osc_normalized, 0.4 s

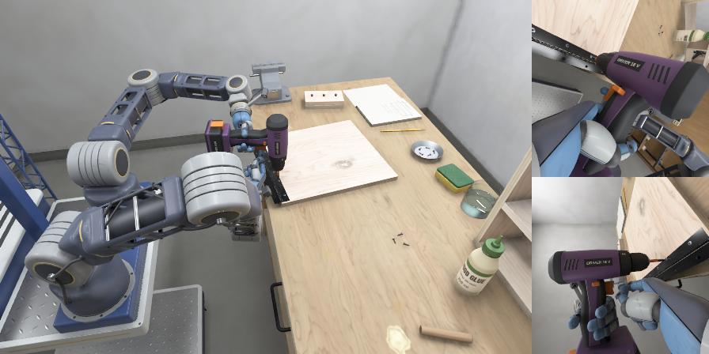R 590 155 162, -21 76 62, 57 61 -55, 0, tips 27 66 80, 24 89 104, 5 34 54, -9 32 49. L 586 164 209, -14 -94 31, -12 33 94, 22, tips 12 -23 102, 17 -66 104, 3 -50 104, -11 -55 101. Camera 559 -586 759, 7 73 -68, 99 -14 -4

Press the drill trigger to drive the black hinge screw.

[0.000, 0.000, 0.000, 0.000, 0.000, 0.000, 1.00, 0.000, 0.000, 0.000, 0.000, 0.000, 0.000, 0.000, 0.000, 0.000, 0.000, 0.000, 0.000, 0.001, -0.002, -0.016, 0.000, 0.000, 0.000, 0.83, 0.000, 0.000, 0.000, 0.000, 0.000, 0.000, 0.000, 0.000, 0.000, 0.000, 0.000, 0.000]
